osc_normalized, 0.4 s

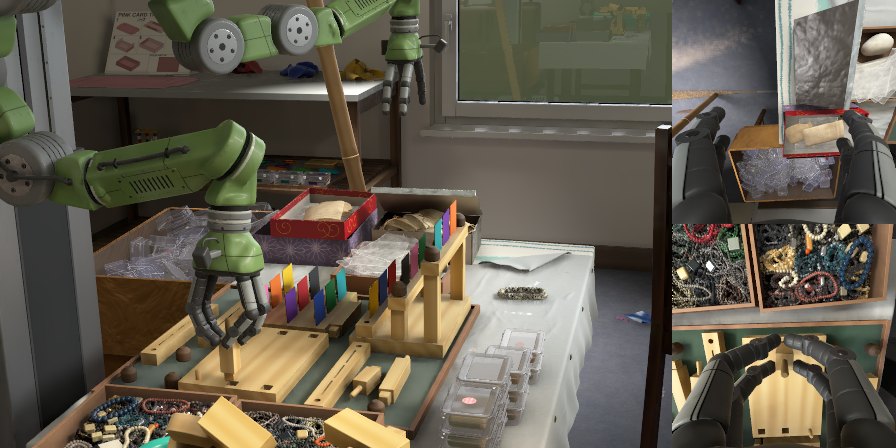R 382 -209 106, -2 -16 -99, -100 -3 2, 2, tips 18 -10 144, 18 8 143, -18 17 146, -18 -17 146. L 383 668 294, 0 0 -100, 0 -100 0, 126, tips 18 74 147, 18 -74 147, -18 -74 147, -18 74 147. Base. Camera 980 -1340 621, -34 90 -27, 94 35 -3

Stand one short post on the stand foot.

[0.009, 0.001, -0.011, -0.019, 0.000, 0.014, 0.97, 0.000, 0.000, 0.000, 0.000, 0.000, 0.000, 0.000, 0.000, 0.000, 0.000, 0.000, 0.000, 0.000, 0.000, 0.000, 0.000, 0.000, 0.000, -1.00, 0.000, 0.000, 0.000, 0.000, 0.000, 0.000, 0.000, 0.000, 0.000, 0.000, 0.000, 0.000, 0.000, 0.000, 0.000]
